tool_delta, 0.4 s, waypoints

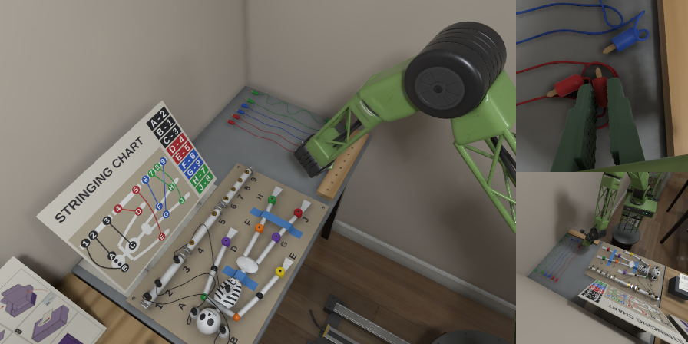R 206 973 796, 22 77 61, 94 0 -34, 12. Base. Camera 979, 0 80 60, 100 0 0

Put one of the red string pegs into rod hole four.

R482479400495475507488 B500500500
